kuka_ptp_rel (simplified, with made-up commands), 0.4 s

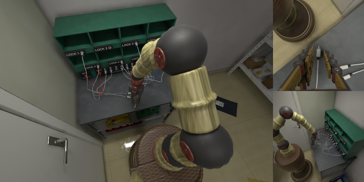R joints -8 0 44 108 13 37 -147, 403 88 891, -16 11 -98, 59 81 -1, 25. Torso joints 223. Base. Camera 41 175 1698, 48 -13 -87, -26 -97 0

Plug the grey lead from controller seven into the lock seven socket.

PTP_REL {A1 0.35, A2 0.67, A3 0.55, A4 -0.39, A5 0.12, A6 -1.27, A7 0.33}
